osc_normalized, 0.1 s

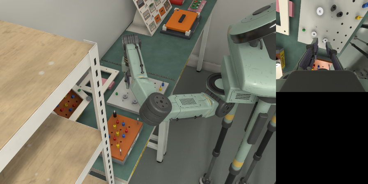R 620 -142 111, 0 0 -100, -100 0 0, 24. Base. Camera 501 899 1094, 6 -71 -71, -100 -8 0

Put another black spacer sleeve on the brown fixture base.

[-0.053, -0.133, -0.007, 0.010, -0.006, 0.048, 0.60, 0.000, 0.000, 0.000]
